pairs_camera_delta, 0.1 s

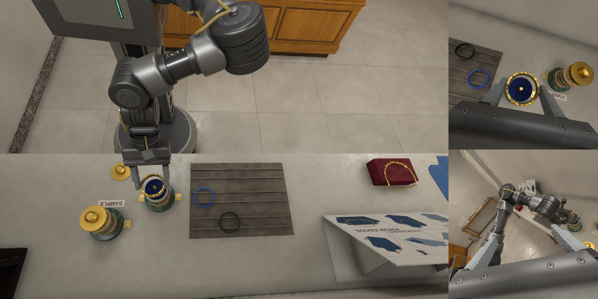R -309 -326 414, 83 46 33, -47 88 -5, 110. L -195 94 641, -2 88 47, -99 4 -12, 65. Base. Camera 765, 9 -45 -89

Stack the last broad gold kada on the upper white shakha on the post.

R: position x=+0 y=+0 z=+0 | L: position x=+0 y=+2 z=+5 rotation rx=+0.0 ry=+0.0 rz=+0.0 grip=-3 | base forward=+0 left=+0 turn_left=+0.0
